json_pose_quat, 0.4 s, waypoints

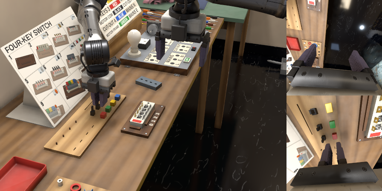R 366 -329 883, 0 0 -100, 0 100 0, 15. L 477 -39 1141, 0 0 -100, 0 100 0, 94. Base. Camera 1263 150 1528, -80 -29 -53, -35 94 0
{"right": {"position": [0.366, -0.329, 0.883], "rotation": [0.002, 0.002, -1.000, 0.000], "gripper": 0.015}, "left": {"position": [0.477, -0.039, 1.141], "rotation": [0.000, 0.000, -1.000, 0.000], "gripper": 0.094}, "base": [0.000, 0.000, 0.000]}

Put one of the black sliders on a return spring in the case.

{"right": {"position": [0.370, -0.364, 0.879], "rotation": [0.002, 0.001, -1.000, 0.001]}}
